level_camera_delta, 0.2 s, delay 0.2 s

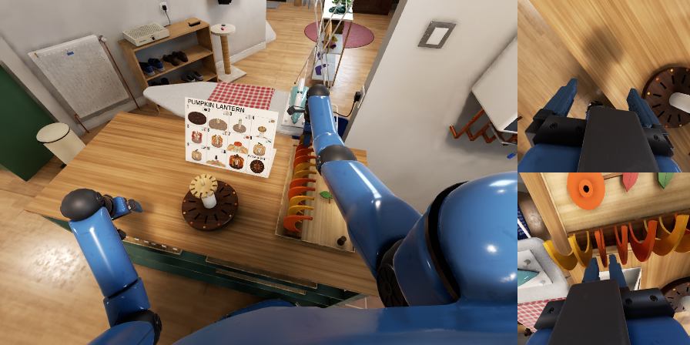R 208 665 676, 0 100 0, -22 0 -97, 22. L -449 652 316, -18 93 33, 87 0 49, 94. Base. Camera 1681, 0 80 60, 100 0 0

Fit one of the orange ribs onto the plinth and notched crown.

R500532500501500500478 L500500500 B500500500
